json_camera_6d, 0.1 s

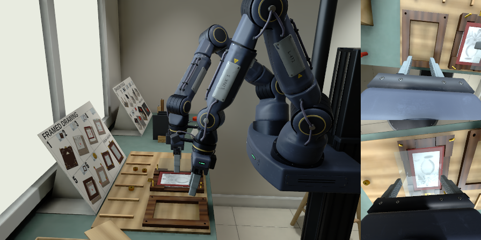R -10 160 1065, -2 95 30, -4 30 -95, 104. L 37 204 854, -22 94 27, 3 -27 96, 46. Base. Camera 549, 2 -96 -30
{"right": {"position": [-0.010, 0.160, 1.065], "rotation": [0.999, 0.029, -0.038, -0.045, 0.298, -0.954], "gripper": 0.104}, "left": {"position": [0.037, 0.204, 0.854], "rotation": [-0.974, -0.223, -0.030, 0.032, -0.267, 0.963], "gripper": 0.046}, "base": [0.000, 0.000, 0.000]}

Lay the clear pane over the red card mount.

{"right": {"position": [-0.008, 0.178, 1.048], "rotation": [0.999, 0.030, -0.037, -0.044, 0.294, -0.955], "gripper": 0.102}, "left": {"position": [0.037, 0.204, 0.854], "rotation": [-0.974, -0.223, -0.030, 0.031, -0.267, 0.963], "gripper": 0.046}, "base": [0.000, 0.000, 0.000]}
